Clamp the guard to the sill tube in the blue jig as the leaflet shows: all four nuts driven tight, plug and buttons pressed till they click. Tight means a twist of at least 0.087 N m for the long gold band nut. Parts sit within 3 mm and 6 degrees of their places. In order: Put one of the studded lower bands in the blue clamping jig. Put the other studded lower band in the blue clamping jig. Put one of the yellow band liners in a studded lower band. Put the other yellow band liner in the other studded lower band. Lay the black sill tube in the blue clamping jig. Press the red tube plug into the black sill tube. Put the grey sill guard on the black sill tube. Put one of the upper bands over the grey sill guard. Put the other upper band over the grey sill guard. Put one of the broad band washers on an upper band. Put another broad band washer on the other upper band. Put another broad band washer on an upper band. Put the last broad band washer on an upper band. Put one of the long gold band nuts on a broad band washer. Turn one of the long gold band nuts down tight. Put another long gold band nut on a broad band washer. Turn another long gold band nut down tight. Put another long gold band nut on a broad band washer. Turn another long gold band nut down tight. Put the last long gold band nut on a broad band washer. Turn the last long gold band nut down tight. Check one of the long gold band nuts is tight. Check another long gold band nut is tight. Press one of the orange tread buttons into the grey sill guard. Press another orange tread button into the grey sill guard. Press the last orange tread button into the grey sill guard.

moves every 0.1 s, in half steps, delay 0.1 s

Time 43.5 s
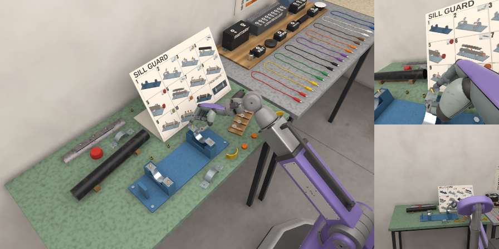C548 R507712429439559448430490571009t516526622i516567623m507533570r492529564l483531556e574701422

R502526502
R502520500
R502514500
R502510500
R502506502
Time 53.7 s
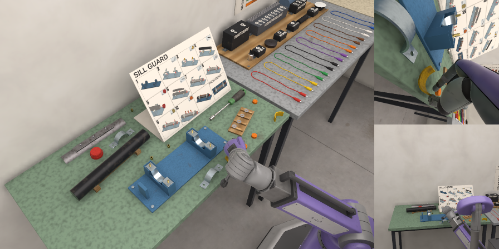C548 R550730408553579531451498587000t515538622i516562622m506537587r492531578l482532570e560703367

hold
hold
Rt500498500i500502500
hold
R502492500
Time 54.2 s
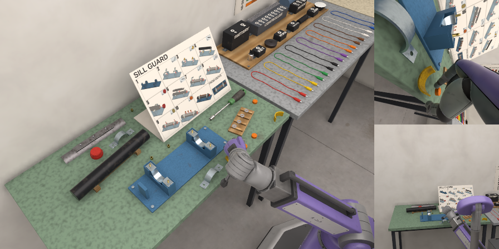C548 R550730408553579531451498587015t515524622i515571623m506537587r492531578l482532570e560703367

R502486500
R500480502
R500480502
R502480502
R502480502
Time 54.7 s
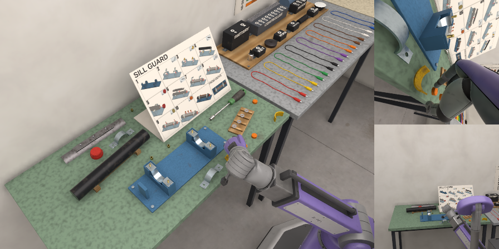C548 R549727408553579531451498587015t515524622i515571623m506537587r492531578l482532570e559700367

R502484502
R502490502
hold
hold
R502496502
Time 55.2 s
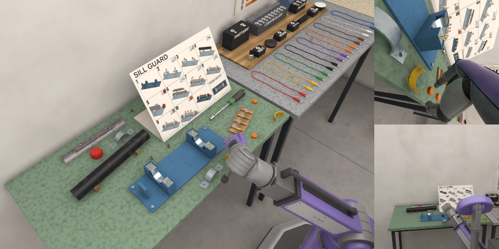C548 R550724408553579531451498587015t515524622i515571623m506537587r492531578l482532570e559698367

R502480500
R502464500
R500468502
hold
R502498502
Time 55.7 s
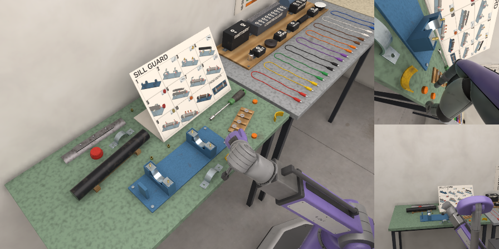C548 R549719408553579531451498587015t515524622i515571623m506537587r492531578l482532570e559693367

hold
hold
B498496500
B494485500
B488471500
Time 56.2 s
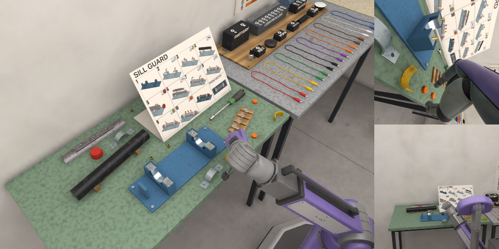C548 R551719409553579531451498587015t515524622i515571623m506537587r492531578l482532570e561693368

B483458500
B479451500
B479451500
B482455500
B487466500
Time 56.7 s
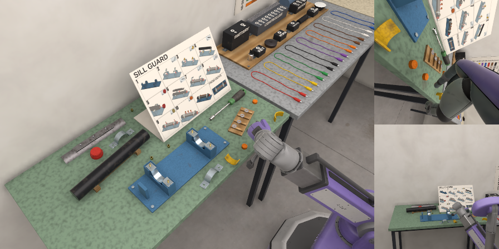C548 R572719419553579531451498587015t515524622i515571623m506537587r492531578l482532570e579693376

B493482500
hold
hold
hold
R502498502
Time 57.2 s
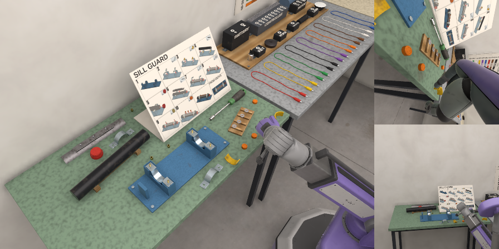C548 R578719422553579531451498587015t515524622i515571623m506537587r492531578l482532570e588693381

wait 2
R502496502
R502488502e502488498
R502472502e500472500
R502454502e500456500
R502442502e498444500
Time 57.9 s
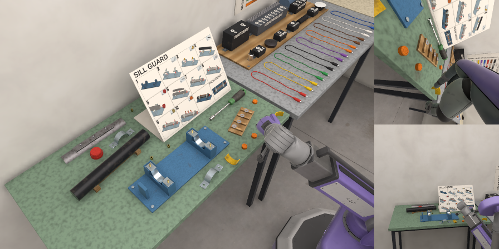C548 R578715422553579531451498587015t515524622i515571623m506537587r492531578l482532570e588691381

R502442500e498444500
R500444500e498446500
R500452502e500452500
R502456502e498456500
R502470502e502468500
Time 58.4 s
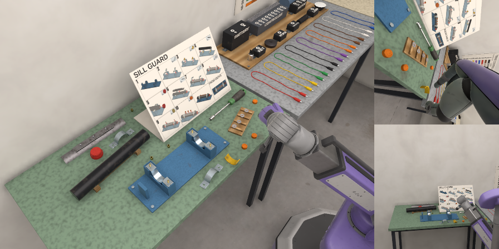C548 R578702422553579531451498587015t515524622i515571623m506537587r492531578l482532570e587678381

R502484502
hold
hold
hold
hold
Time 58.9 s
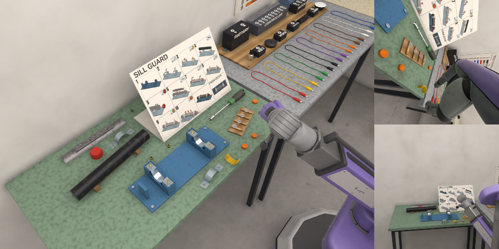C548 R578700422553579531451498587015t515524622i515571623m506537587r492531578l482532570e588674381

R493498495498484500500
R482496489498468500500
R477498486498458500500
R475500486498458500500
R478502487496458501500
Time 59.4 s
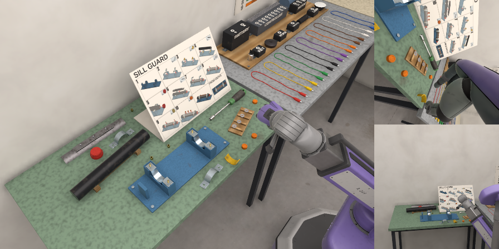C548 R574699420546579540435499576015t515524622i515571623m506537587r492531578l482532570e591674379

R478502487496458501500
R478504487496458503500
R476506488496458503500
R478508487496456501500
R478508487496456501500
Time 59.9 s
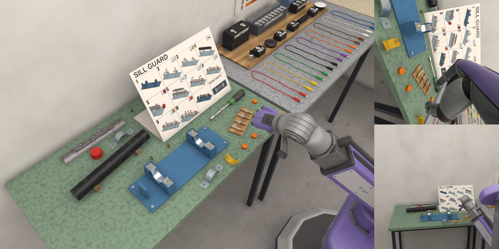C548 R568701417529581552413500549015t515524622i515571623m506537587r492531578l482532570e597674378

R478510487496458501500
R478510489496458503500
R478512489496458503500
R478512489496458503500
R478514489496458501500
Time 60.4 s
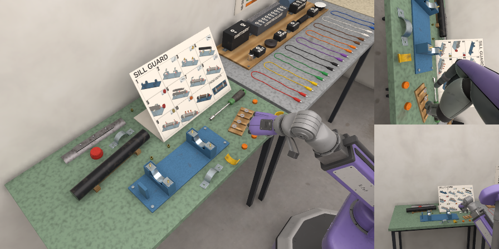C548 R561704414509582557401501515015t515524622i515571623m506537587r492531578l482532570e602677381

R478514491496458501500
R476514492496458501500
R476514492496458501500
R478516491496458501500
R478516489496456501500
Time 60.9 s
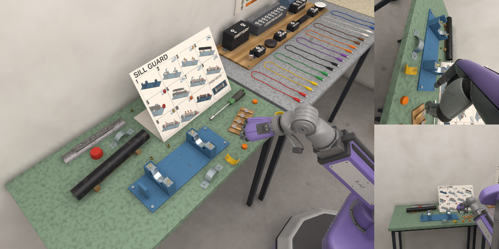C548 R554707411490583554402501480015t515524622i515571623m506537587r492531578l482532570e604679387

R476518492496458501500
R476520492496458501500
R476522492496458501500
R476522492496456501500
R476522492496458501500
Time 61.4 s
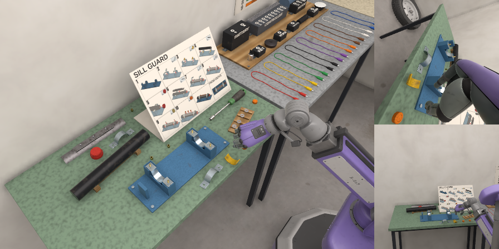C548 R547712408472584546415500447015t515524622i515571623m506537587r492531578l482532570e602683395

R477524494494458501500
R476528492494458501500
R477526494496460501500
R485516496498474500500
R494506499
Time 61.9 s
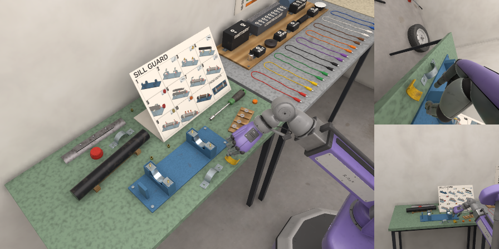C548 R540719406458585530439498421015t515524622i515571623m506537587r492531578l482532570e595688406

R502500500
hold
hold
R497520507
R493542509498500498500
R492552512
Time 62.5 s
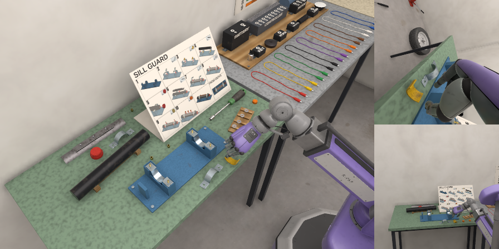C548 R540720406458586530439498420015t515524622i515571623m506537587r492531578l482532570e595689406

R493544509
R495534507
R497524505
R500514502
hold
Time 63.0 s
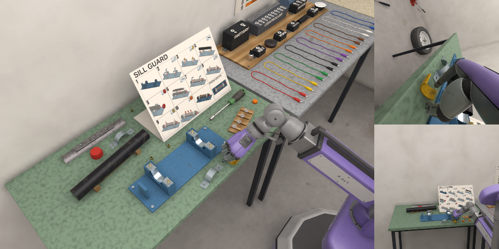C548 R538730407458586529439498420015t515524622i515571623m506537587r492531578l482532570e593698408

hold
hold
R500498500
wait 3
Rt500504500i500493499
Rt500506500i501491499
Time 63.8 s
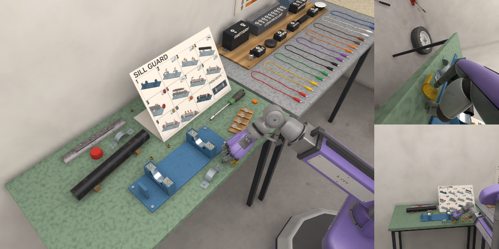C548 R538731407458586529439498420015t515524622i515571623m506537587r492531578l482532570e593698407

Ri501493499
Rt500505500i500498500
Rt501503499i500502500
R500500502t501507498i500496500m500499497r500499497l501500498
Rt501508497i501492498m500498496r500499496l501499496
